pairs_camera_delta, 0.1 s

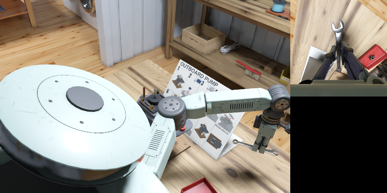R 447 196 1102, -1 78 63, -41 57 -71, 13. Base. Camera 1008, 0 -78 -63

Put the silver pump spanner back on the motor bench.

position x=+16 y=+11 z=+32 rotation rx=-0.1 ry=+20.9 rz=+16.3 grip=-13 | base forward=+0 left=+0 turn_left=+0.0
